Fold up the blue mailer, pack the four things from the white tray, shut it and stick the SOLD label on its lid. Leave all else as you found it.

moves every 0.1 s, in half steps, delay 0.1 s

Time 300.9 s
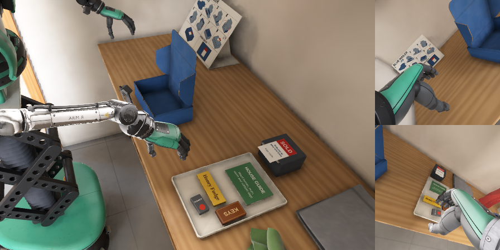C544 R492653380500600508597498524059t515510624i521583625m504584625r487584622l473586609e404574323 L431656566523597502403523491084t515503625i521404626m504403626r487403621l472403606e314599561

L494498521
hold
hold
hold
hold
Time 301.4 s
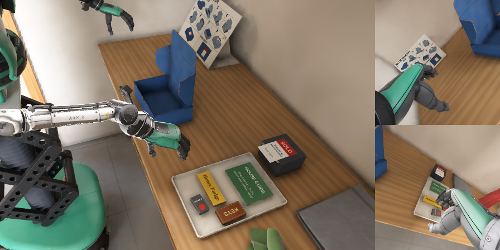C544 R492653380500600508597498524059t515510624i521583625m504584625r487584622l473586609e404574323 L429656571524597502403524493084t515503625i521404626m504403626r487403621l472403606e312596561

R497498499 L497498499
L495498497
R497498499 L495498497
hold
hold
hold
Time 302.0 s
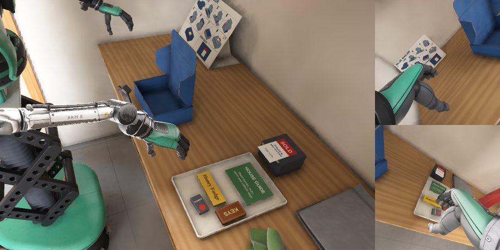C544 R491653380500600508597498524059t515510624i521583625m504584625r487584622l473586609e403574323 L428655571524597502403524493084t515503625i521404626m504403626r487403621l472403606e312595561

Rt500499500i500502500
Rt500489500i500513498m500507499r500502500
Rt500473496i500530492m500518497r500514498l499507498
Rt500462488i500539485m500536490r500531492l498517493
Rt499467485m500535487r500536488l498530483
Rt500479485i500519488m501528486r500531486l498529479
Ri500508494l499521482
